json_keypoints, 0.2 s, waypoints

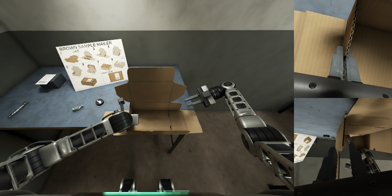R 476 -240 74, -10 90 -42, -94 -23 -27, 22. L 397 95 31, 55 0 -84, 1 -100 0, 2. Base. Head 0 49. Camera 117 0 519, 66 0 -75, 0 -100 0
{"right": {"points": [487.8, -348.1, 124.6, 495.3, -235.3, 79.3, 456.3, -244.9, 68.1]}, "left": {"points": [331.5, 94.2, 131.1, 397.0, 83.5, 30.5, 396.8, 106.0, 30.5]}, "base": [0.0, 0.0, 0.000], "head": [-0.001, 0.849]}

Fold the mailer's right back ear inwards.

{"right": {"points": [492.4, -337.5, 125.3, 496.1, -229.7, 69.8, 465.6, -240.6, 57.5]}, "left": {"points": [330.0, 94.8, 125.0, 395.2, 85.0, 24.3, 395.1, 105.0, 24.3]}, "head": [0.001, 0.849]}
